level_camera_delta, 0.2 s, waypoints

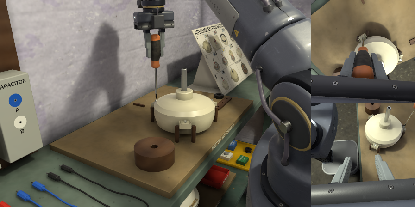R 288 128 913, -40 71 -58, -83 -1 56, 46. L -8 167 848, 0 100 0, 94 0 35, 29. Base. Camera 405, -1 37 93, 100 3 0

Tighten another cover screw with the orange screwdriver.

R500500500500500500500 L498500499500444500472 B500500500
